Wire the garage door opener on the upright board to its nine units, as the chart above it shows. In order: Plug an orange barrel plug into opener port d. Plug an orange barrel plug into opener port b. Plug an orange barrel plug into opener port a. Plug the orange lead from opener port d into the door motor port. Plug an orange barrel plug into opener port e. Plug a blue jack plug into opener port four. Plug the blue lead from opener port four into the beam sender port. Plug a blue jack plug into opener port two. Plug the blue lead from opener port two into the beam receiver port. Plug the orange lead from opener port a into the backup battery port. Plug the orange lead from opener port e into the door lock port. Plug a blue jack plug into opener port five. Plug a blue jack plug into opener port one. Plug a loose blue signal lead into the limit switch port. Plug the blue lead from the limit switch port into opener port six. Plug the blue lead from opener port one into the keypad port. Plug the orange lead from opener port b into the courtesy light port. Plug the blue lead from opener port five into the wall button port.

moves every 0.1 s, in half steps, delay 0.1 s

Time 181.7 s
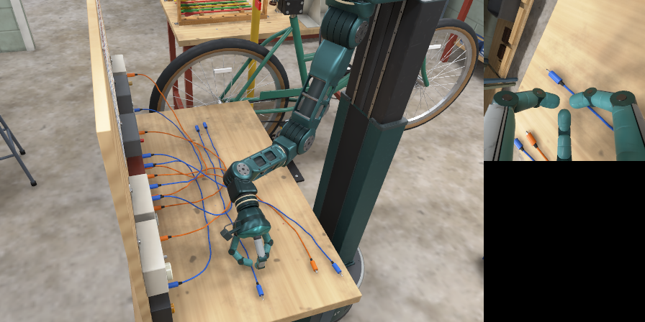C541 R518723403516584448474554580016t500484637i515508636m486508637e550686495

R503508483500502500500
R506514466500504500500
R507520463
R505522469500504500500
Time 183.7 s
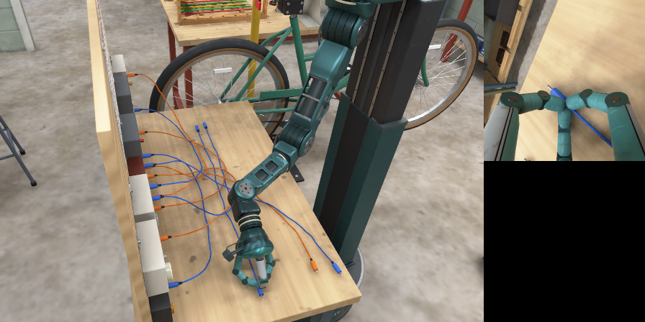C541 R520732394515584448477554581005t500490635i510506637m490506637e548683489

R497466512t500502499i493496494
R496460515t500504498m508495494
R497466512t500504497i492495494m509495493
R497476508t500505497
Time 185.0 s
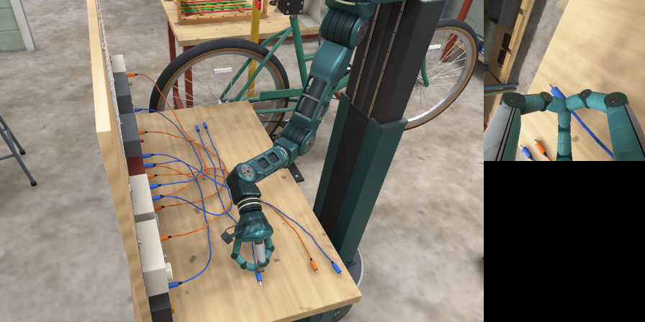C541 R518720398512584448477554581001t500493634i509505637m491505637e550685492

R472456547501518524500
R463452558499524525500
R457452563498526523500t500504497i489494491m512493491
R453452567499528521500t500505497i488493490m513493490
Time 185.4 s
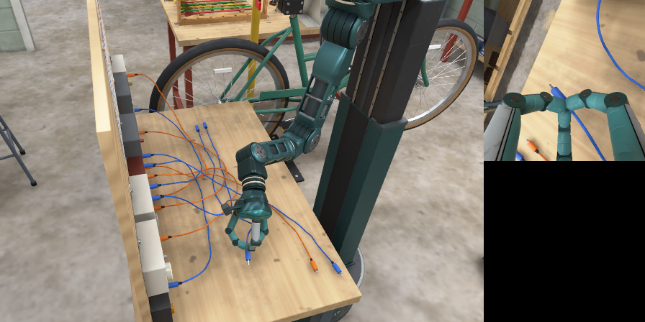C541 R511710409489584447481551584001t500493634i509505637m491505637e555689500

R451454568501532520500t500506496i487492489m514492488
R449454569500532518500
R449454569499532516500
R450456571499534516500
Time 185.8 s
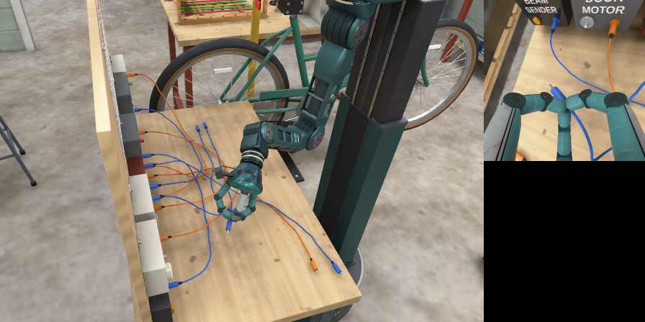C541 R499700424466580451494550586001t500494634i509505637m491505637e560692507

R450456571500534513500
R447456570500534513500
R446456568500534513500
R446458568499534512500
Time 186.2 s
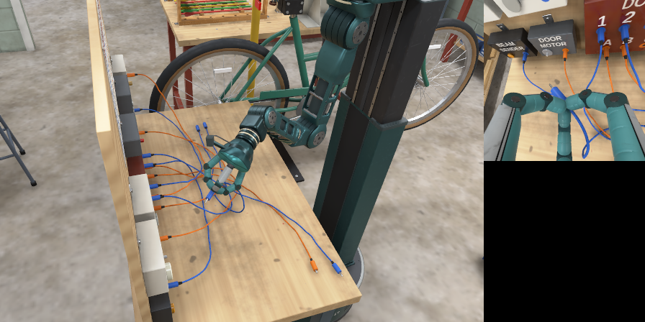C541 R486690440446575462511551585001t500494634i509505637m491505637e562693511

R446458568496536511500
R445458566496536511500
R445458566498534510500
R443460565498534510500t500505497i488493490m512493490
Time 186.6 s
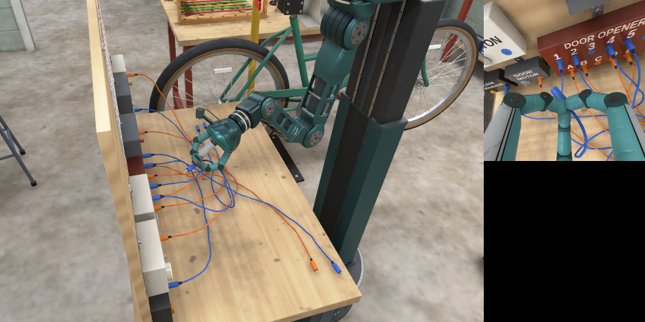C541 R474680455432569476528555579001t500494634i509505637m491505637e560692511

R441462566498536510500i487493490m514492489
R442464564498536510500t500506496i486492489m514492488
R440464560498536510500t500505497i488493490m513492490
R444468554499534507500t500506496i486492489m514492488
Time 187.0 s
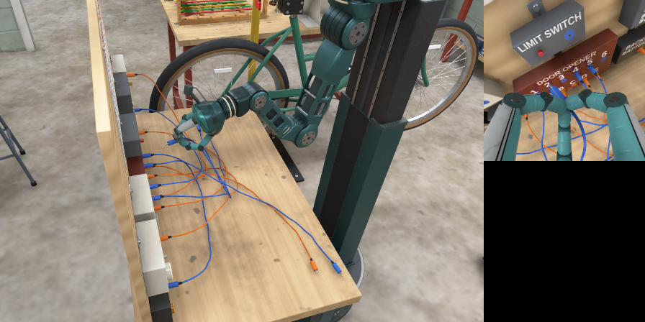C541 R460672470423564494544559568001t500494634i509505637m491505637e555691510

R448474545500530504500
R457482530500524504500
R466492517501516502500t500504498i490494492m511494492
R478498506501508502500
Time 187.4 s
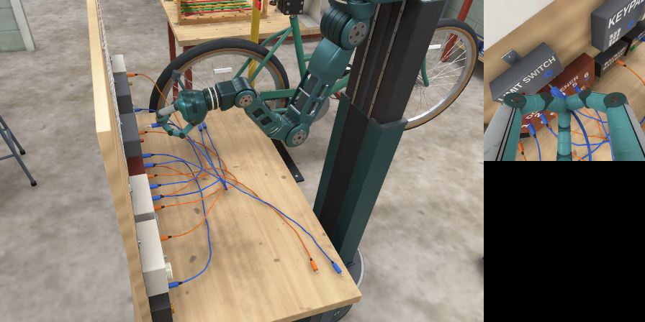C541 R449667479422561509555561557001t500494634i509505637m491505637e547688506

hold
hold
hold
hold
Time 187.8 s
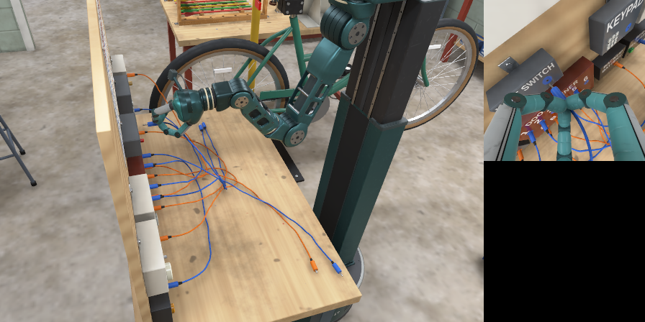C541 R448667479422561511556561556001t500494634i509505637m491505638e545687505

hold
hold
hold
hold
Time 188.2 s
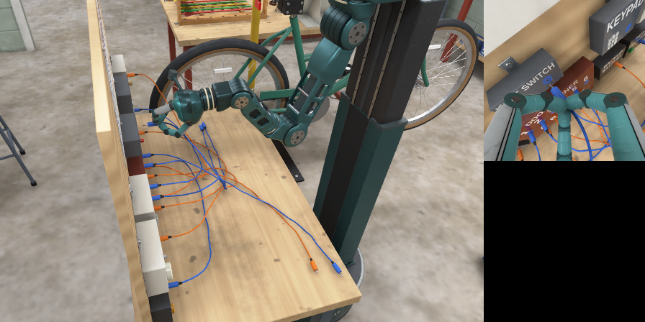C541 R448667479422561511556561556001t500494634i509505637m491505638e545687505

hold
hold
R490500498501500497500
R481500498502500495500
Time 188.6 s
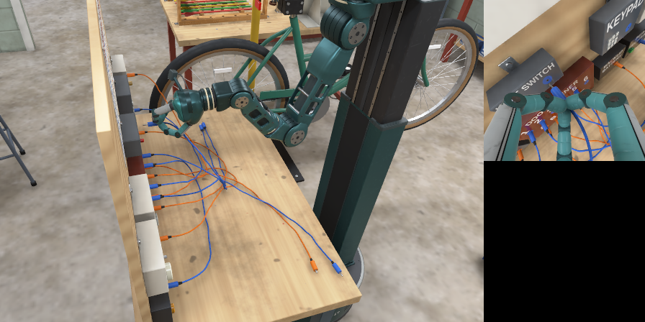C541 R448667479422561511556561556001t500494634i509505637m491505638e545687505

R483504497
R489508496
R494510496
R495508498
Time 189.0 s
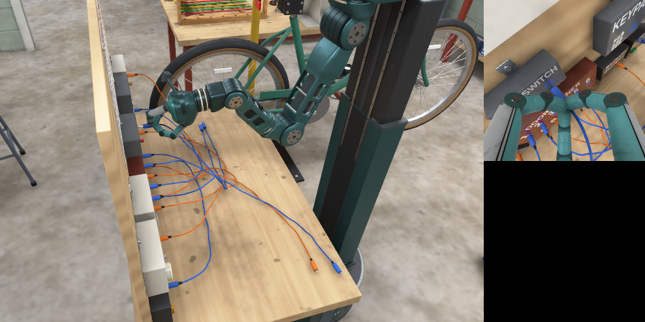C541 R444668478423563512557559557001t500494634i509505637m491505638e542686504

R492506497
R489502496
R484498494
R477496493t500505497i488493490m512493490
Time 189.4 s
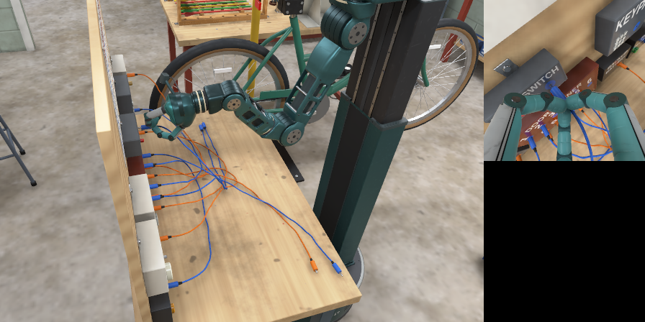C541 R443669478423563512557559557001t500494634i509505637m491505638e542686504

R472498493i487492490m514492489
R471498492t500506496i486492488m515491488
hold
hold
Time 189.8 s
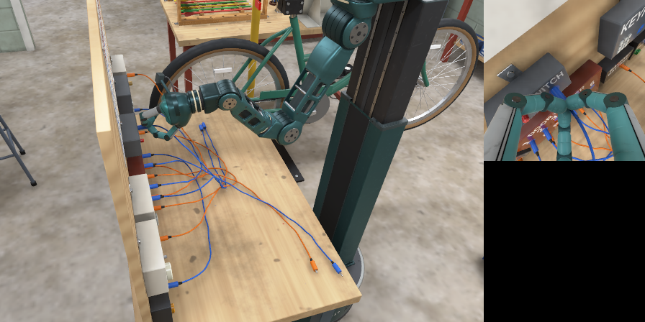C541 R440668477423563512558559557001t500495634i509505637m491505637e539684503

R489500496
R497500499
R504502503
R508502503
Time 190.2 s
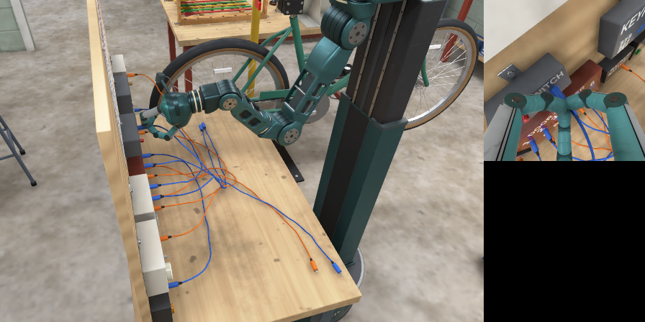C541 R441668477423563512557560557001t500494634i509505637m491505637e540685503

R508500503t500505497i488493490m513492489
R508498503t500504497i489493491m512493490
Rt500505497i487493490m513492489
R505498502t500506496i486492489m514492488
Rt500507495i486492488m515491487
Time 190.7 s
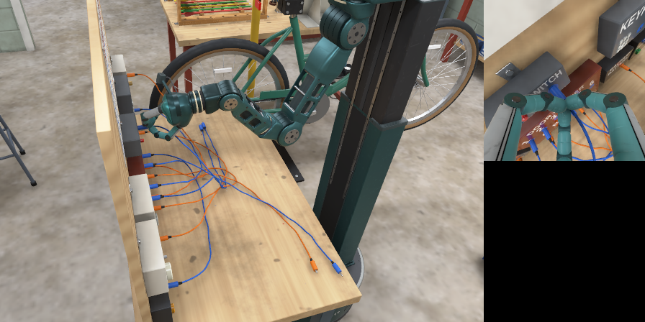C541 R441669478423563512557560557001t500494634i509505638m492505638e541685504

hold
Rt500503497i490494491m510494491
Rt500495500i499499496m501499496
Rt500490502i504503498m495503498
Ri506503499m494504499
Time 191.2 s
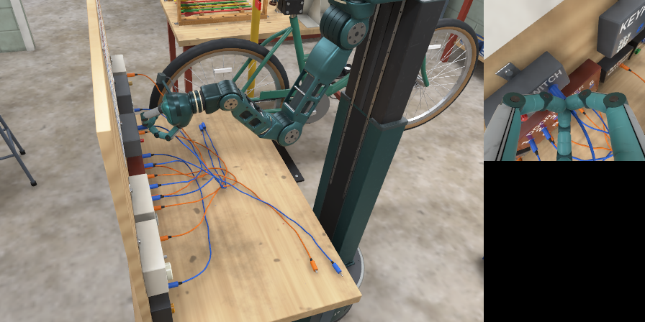C541 R441669478423563512557559557003t500492634i509505637m491505637e541685504

Rm494504501
Rm497502501
Rt500499500
Rm501500500
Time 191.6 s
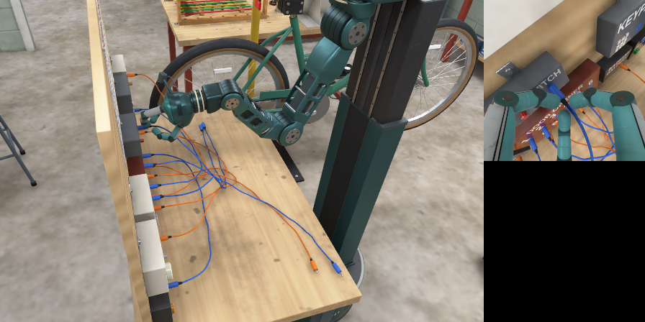C541 R442668478423563512557560557016t500484636i514508636m485509637e541685504

hold
R503498501i499500500
R508496503
R517494507501500497500
